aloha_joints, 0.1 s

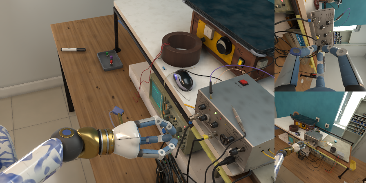R joints -14 61 91 117 30 -42 -49, 186 624 72, 8 98 -19, 59 11 80, 15, tips 0 -18 146, 12 7 145, -12 7 145. Torso joints 475. Camera 614 378 652, -70 26 -66, 34 94 1
[-0.244, 1.070, 1.588, 2.037, 0.528, -0.736, -0.864, 0.10, 0.000, -0.018, 0.146, 0.012, 0.007, 0.145, -0.012, 0.007, 0.145, 0.475]

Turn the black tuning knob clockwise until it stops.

[-0.244, 1.166, 1.555, 2.013, 0.323, -0.639, -0.899, 0.05, 0.000, -0.019, 0.146, 0.013, 0.008, 0.145, -0.014, 0.008, 0.145, 0.475]
